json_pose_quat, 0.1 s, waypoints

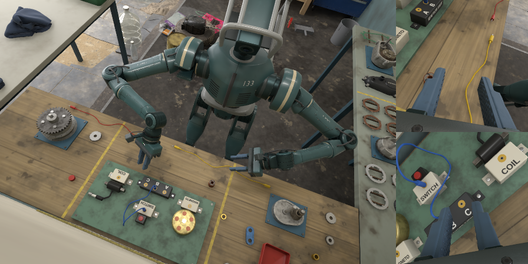R 499 -224 171, 55 -7 -83, -45 -86 -22, 26. L 349 123 166, 15 -81 -56, -98 -19 1, 42. Base. Camera 777 25 1039, -50 -9 -86, -34 93 10
{"right": {"position": [0.499, -0.224, 0.171], "rotation": [0.039, -0.922, 0.257, -0.285], "gripper": 0.026}, "left": {"position": [0.349, 0.123, 0.166], "rotation": [0.301, 0.682, -0.561, 0.359], "gripper": 0.042}, "base": [0.000, 0.000, 0.000]}

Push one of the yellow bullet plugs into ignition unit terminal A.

{"right": {"position": [0.441, -0.269, 0.185], "rotation": [0.090, -0.911, 0.339, -0.218]}, "left": {"position": [0.334, 0.052, 0.152], "rotation": [0.308, 0.666, -0.582, 0.351]}}
